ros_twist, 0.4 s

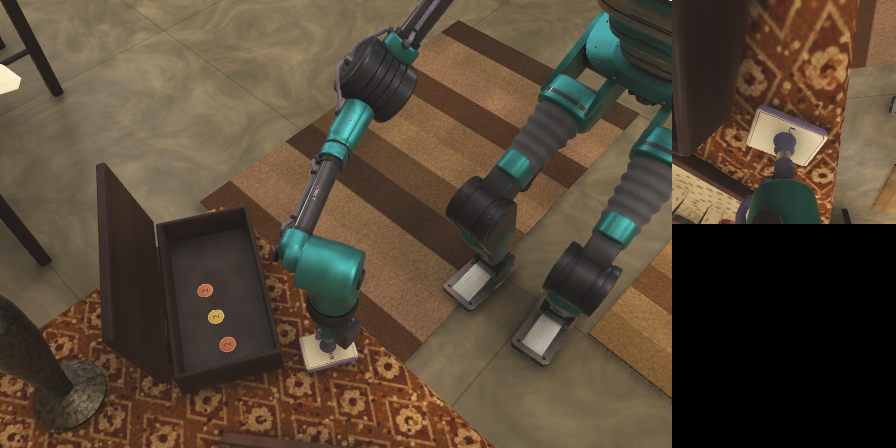R 539 -101 16, 12 2 -99, -99 -9 -12, 0. Camera 766 141 783, -42 -41 -81, -70 71 0

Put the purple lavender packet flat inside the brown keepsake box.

twist: {linear: {x: 0.001, y: -0.003, z: 0.041}, angular: {x: 0.01, y: -0.01, z: 0.00}}
gripper: {position: 0.000}
